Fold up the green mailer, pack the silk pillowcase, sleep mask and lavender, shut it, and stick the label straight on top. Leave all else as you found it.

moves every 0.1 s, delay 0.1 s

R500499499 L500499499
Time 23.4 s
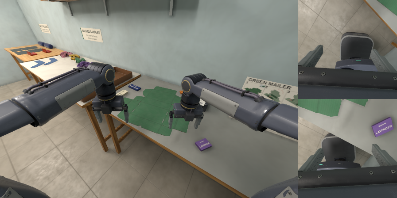C537 R540609338500600500600500498110e572542267 L459599338500600500600500498110e427541267 E501536

R500498499 L500498499
R500493499e500493501 L500493499e500493500
R500486499e500486500 L500486499e500486500
R500480499e500480500 L500480499e500480500
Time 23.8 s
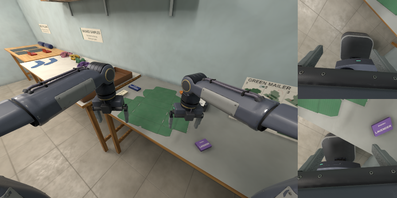C537 R540609338500600500600500498110e572543267 L459599338500600500600500498110e427542267 E501536

R500475499e500479500 L500475499e500479501
R500473499e500479500 L500473499e500479501
R500476499e500479500 L500476499e501479500
R500477499e500479500 L500477499e501479500
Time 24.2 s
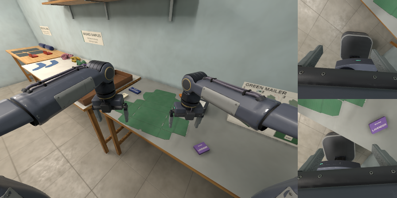C537 R540607338500600500600500498110e572543267 L459597338500600500600500498110e427542267 E501536

R500479499e500479500 L500480499e500479500
R500479499e500479501 L500480499e500479501
R500479499e500478501 L500479499e500479500
R500478499e500479501 L500477499e500479500
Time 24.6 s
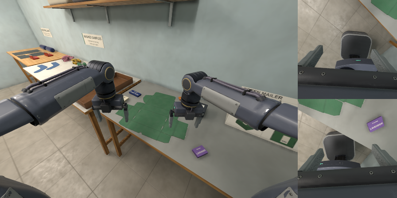C537 R540607338500600500600500498110e572543267 L459598338500600500600500498110e427542267 E501536

R500479499e500479500 L500478499e500479500
R500479499e499479500 L500479499e500479500
R500479499e499479500 L500479499e500479500
R500479499e500479501 L500479499e500479500
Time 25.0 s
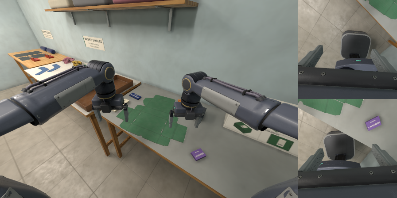C537 R540607338500600500600500498110e572543267 L459597338500600500600500498110e427542267 E501536

R500481499e500479501 L500481498e500479500
R500486499e500480501 L500486498e500480500
R499493499e500488501 L500493499e500488500
hold
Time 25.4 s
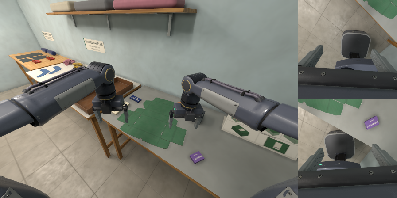C537 R540609338500600500600500498110e572543267 L459599338500600500600500498110e427542267 E501536

R500499499 L500499499
hold
hold
hold
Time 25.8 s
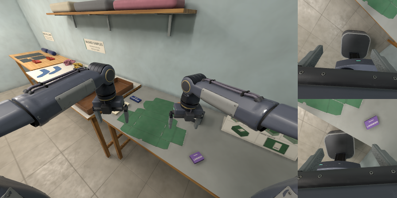C537 R540609338500600500600500498110e572542267 L459599338500600500600500498110e427541267 E501536

E499512
E499534
E498557
E497563
E498549
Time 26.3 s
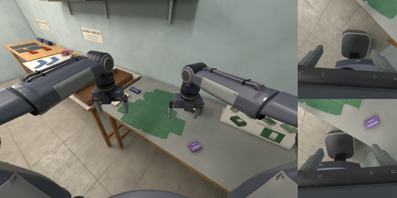C543 R539607339500600500600500499110e572539268 L459597339500600500600500499110e427539267 E500542

hold
hold
hold
hold
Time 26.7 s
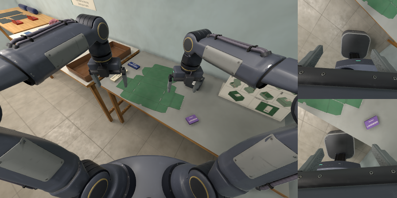C553 R538603341500600500600500500110e572536271 L458593340500600500600500500110e427535268 E500552

hold
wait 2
B502504496
B507510489
B513519480
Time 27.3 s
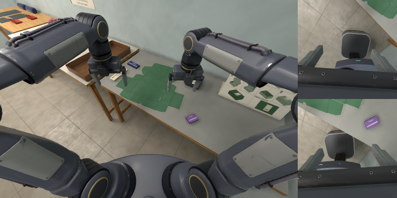C553 R538603341500600500600500500110e572536271 L458593341500600500600500500110e427535268 E500552

B518527472
B523534464
B528540457
B533546450
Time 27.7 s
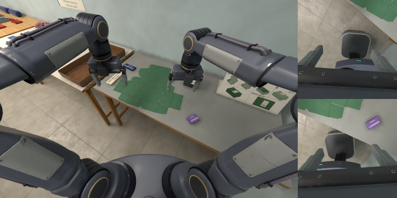C553 R538603341500600500600500500110e573536271 L458593341500600500600500500110e428535267 E500552

B536550446
B539553442
B540555440
B541556438
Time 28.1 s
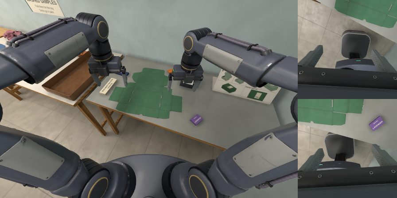C553 R538603341500600500600500500110e574536271 L458593341500600500600500500110e429535265 E500552

B542558437
B541556438
B539554440
B537551444
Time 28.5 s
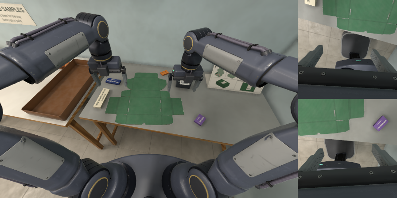C553 R538603341500600500600500500110e575536271 L458593341500600500600500500110e430535265 E500552

B533547450
B530543454
B525536461
B520528470
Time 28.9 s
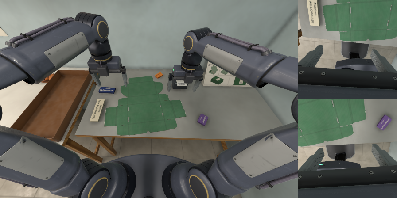C553 R538603341500600500600500500110e574536270 L458593340500600500600500500110e429535266 E500552

B515521477
B509514485
hold
hold
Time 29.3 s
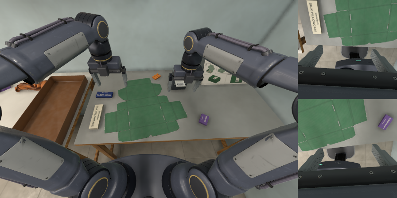C553 R538603341500600500600500500110e573536270 L458593340500600500600500500110e427535268 E500552

hold
hold
hold
hold
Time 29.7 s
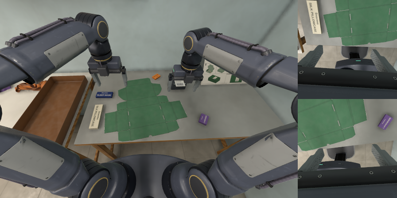C553 R538603341500600500600500500110e572536271 L458593340500600500600500500110e427535268 E500552

hold
hold
R501514497500499501494 L500513494500499499495
R503530495500497501483 L499529489500497499486
R504544493500495502500 L498543484500496499500
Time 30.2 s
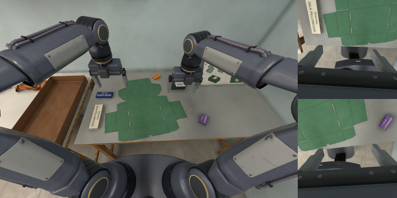C553 R539607341499600500600501501110e572536271 L458597339501600500600499501110e426535268 E500552

R504552492500494502475 L499551481501495498477
R505556491500494503500 L499554480501495498500
R505557491500494503490 L498554480500495498479
R505557492500494503500 L498555480500495498500
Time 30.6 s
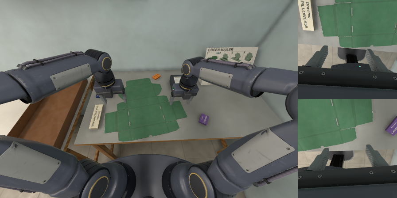C553 R541629338496600499599504509076e573537273 L457619332503600500600497508080e424535264 E500552

R505556492500494502497 L499555480501495497492
R505557491500494502500 L499556479501495497500
R505555491500494502500 L498554480500495498500
R505555492501496502500 L498555479500495498500
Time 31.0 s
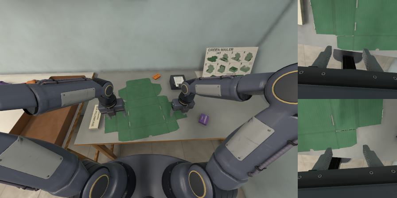C553 R542653335493600498598507518070e573540283 L457642324507600501599493515070e424535267 E500552

R505549493 L498555480501495498500
R503530495 L499553480
R500513497500500500500 L499550482
R499513499 L501541489
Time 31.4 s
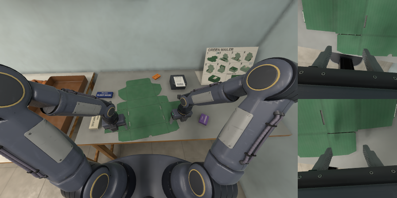C553 R544670332491600499598509520070e572547296 L456665315508600502598491520070e428538280 E500552

R498522499 L502533496
R498521500 L502523501
R499515499 L501516500
R500510499 L500509499
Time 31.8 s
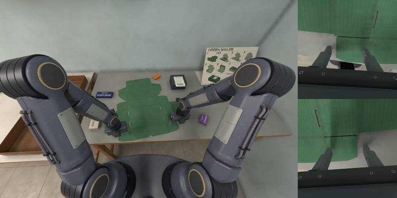C553 R543678332491600498598509520070e570550302 L457678314508600502598491520070e436544296 E500552

R500507499 L500506499
L500503500
R500502499 L500501500
hold
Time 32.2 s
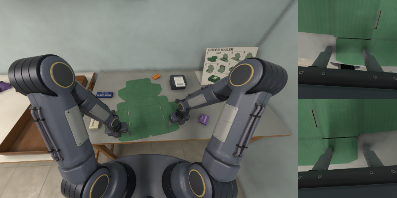C553 R543680332492600498598508520070e569552305 L456681314508600502598492520070e438546300 E500552

hold
R497501498 L503501500
R493501497 L506500500
R490501496 L509500501
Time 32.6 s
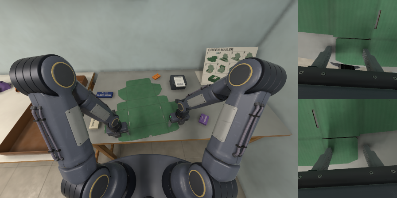C553 R543680332492600499598508520071e568552305 L457681314507600502598492520071e439546300 E500552

R489500496 L509500501
R491500497 L506500500
R495499498 L503499500
R495497498 L503496500
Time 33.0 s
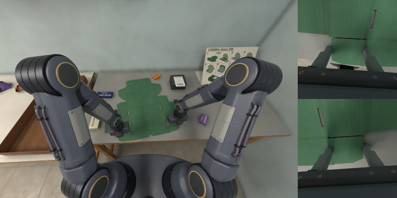C553 R541680331493600498598507520072e565551305 L459680314507600502598493520072e441546300 E500552

R495493498 L504493500
R494488498 L505488500
R493484498 L506484501
R490481497 L509481502
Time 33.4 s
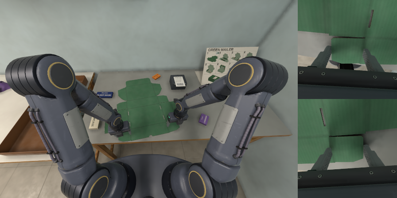C553 R540677331493600498598507520072e566550303 L459677314507600501598493521072e440544297 E500552

R487479496500500503486 L512480502501500498486
R484477496499500507500 L516478503502500493500
R480476495498499511472 L519476504503500489471
R477480494497499513500 L522478505504501486500
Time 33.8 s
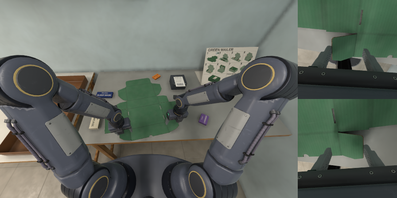C553 R537668331489599498597511520072e568546296 L463668315511599502597489521063e435540289 E500552

R474486493497500515464 L528485507504501485476
R470496493496500516500 L530495507503501484500
R469504492496500517493 L531503507503500483500
R470512493496500517500 L529511506503500484500
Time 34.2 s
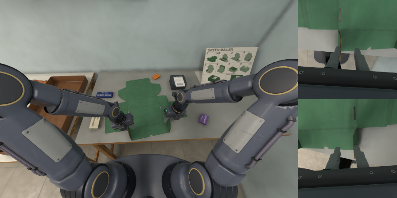C553 R527661329472596494594529520029e575545293 L473661318528596506594471520030e426539284 E500552

R471518493497500516500 L529519506503500484500
R474524494497500514500 L526526505503500486500
R476522494498500513500 L523523504503500487500
R482523495498500511500 L518523502503500489500
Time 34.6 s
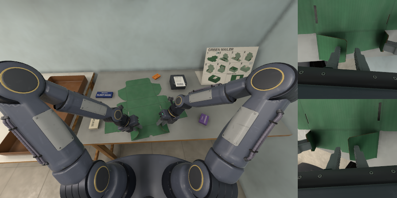C553 R515668326452587490585549518030e581554300 L485668320547587510586451518032e420548295 E500552

R487522496499500508500 L513522501502500492500
R493514497499500505500 L507514500501500495500
R498502498500500501510 L501502500500500499509
R502484499501500493500 L497484499499500507500
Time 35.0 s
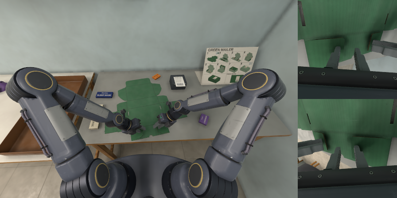C553 R511675325444582488580557517030e586565309 L489675320556582512580443517031e413562307 E500552

R506464500503500486520 L493465498497500514519
R510450501504500483500 L491450497497500517500
R511453505504500483529 L488452500497500517512
R510471524503500487500 L481469517497500513500
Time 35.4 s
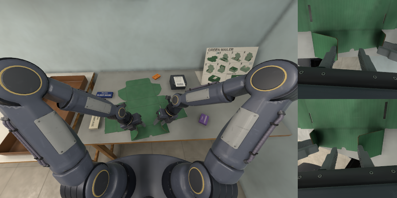C553 R514660326461592492590540519052e575549298 L486661320539592509590460519057e426544292 E500552

R510489543502500490509 L473488535498500510510
R510499554501500492500 L469498545498500508500
R509499554501500492500 L469498545498500508500
R509498550502500493500 L470498543498500508500
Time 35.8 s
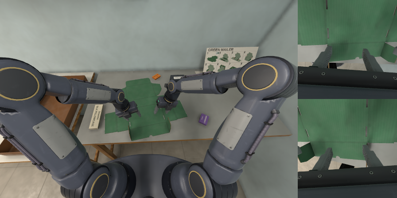C553 R518655343474597494594526520068e568547297 L475655334526596505594474520069e431540286 E500552

R510500550502500493500 L470500542499500507500e500512522
R513508548502500494500 L468508538499500506500e497515525
R515517546502500495500 L467517535500500506500
R517523543502500496500 L467523532500499505500
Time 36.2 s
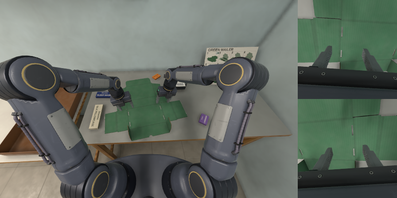C553 R523657365484599496596517520068e563554308 L462657352516599503597484520069e430545295 E500552

R519526542501500496500 L466525531500500504500
R519526542501500496500e496537529 L465526531499500504500
R517524539502500496500e496536525 L468524529500500504500
R511515523 L481514518
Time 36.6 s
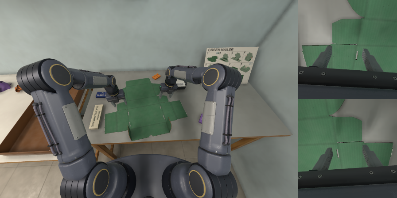C553 R531668383490599497597511521068e560567320 L447668365510599501597490520069e429554307 E500552

R504505507
L500499499500500501500
R500498499
hold
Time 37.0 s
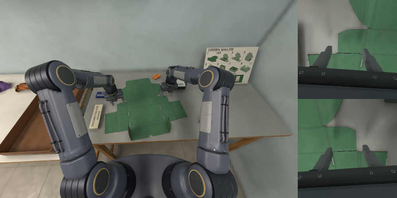C553 R532670387491600498597509521068e560572324 L444671369508600502598492520069e428558311 E500552

R499502500 L501502499
R497514500500500499500 L503514500501499500500
R495526502 L505526501
R494526501 L505525501500499499500
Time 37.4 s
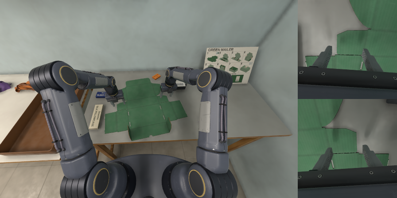C553 R532674388492600498597508521068e559574325 L445675369508600502597492521069e429559312 E500552

R495516500 L505515501
R494506497 L507506500
R493501497 L509501500
R494500497 L507500500
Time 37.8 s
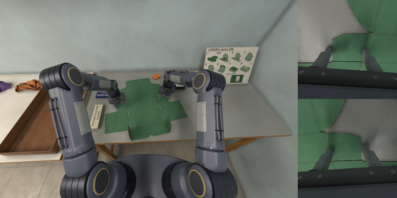C553 R529680388492600499598508521069e557578327 L447680369509600502597491522069e430564316 E500552

R495499498 L505499500
R495497498 L505496500
R495493498 L505493500
R494488497 L507488500
